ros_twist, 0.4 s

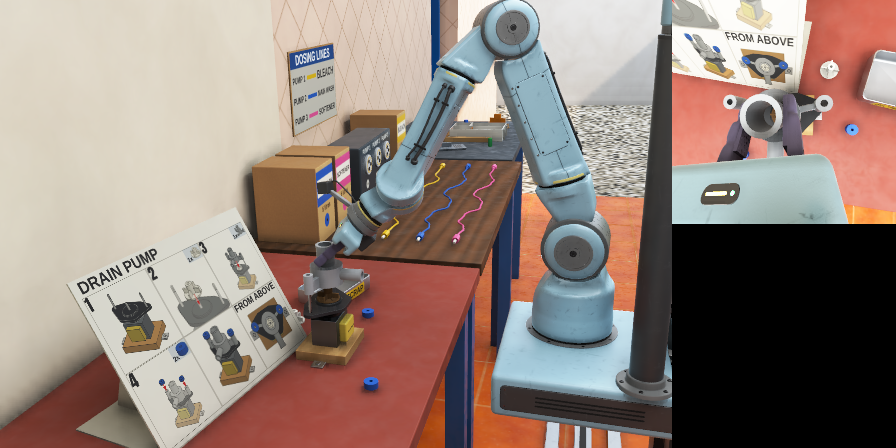R 506 134 193, 74 14 -66, 19 -98 0, 33. Base. Camera 51 1283 643, 33 -89 -30, -94 -33 -5

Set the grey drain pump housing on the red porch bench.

twist: {linear: {x: -0.012, y: 0.173, z: 0.069}, angular: {x: -0.01, y: 0.00, z: 0.20}}
gripper: {position: 0.000}
cmd_vel: {linear: {x: 0.000, y: 0.000}, angular: {z: 0.000}}
